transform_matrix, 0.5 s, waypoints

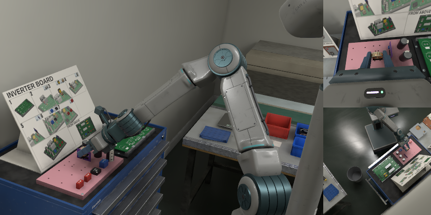R 669 109 71, 69 26 -68, 35 -94 0, 33. Camera -254 813 723, 60 -71 -38, -73 -67 9
matrix: 0.636 0.352 0.687 0.669 0.236 -0.936 0.261 0.109 0.735 -0.004 -0.678 0.071; gripper: 0.033

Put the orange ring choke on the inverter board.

matrix: 0.552 0.351 0.756 0.704 0.203 -0.936 0.286 0.017 0.808 -0.004 -0.589 0.103; gripper: 0.001
